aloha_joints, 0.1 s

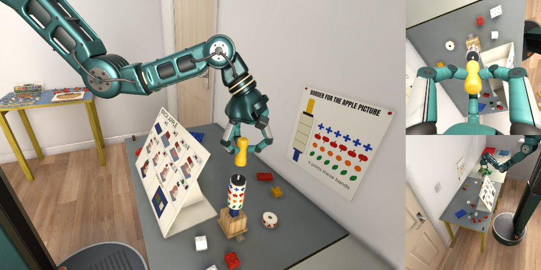R joints 43 31 79 -12 -71 -162, 456 -377 1030, 0 0 -100, -49 87 -1, 20, tips 0 -19 136, 16 9 136, -15 9 136. Torso joints 844. Base. Camera 101 -653 1304, 56 69 -47, 78 -62 2
[0.743, 0.543, 1.376, -0.215, -1.247, -2.825, 0.14, 0.000, -0.019, 0.136, 0.016, 0.009, 0.136, -0.015, 0.009, 0.136, 0.844, 0.000, 0.000, 0.000]

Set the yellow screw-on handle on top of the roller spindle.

[0.742, 0.544, 1.371, -0.216, -1.246, -2.824, 0.04, 0.000, -0.011, 0.130, -0.001, 0.002, 0.123, 0.002, 0.002, 0.124, 0.844, 0.000, 0.000, 0.000]
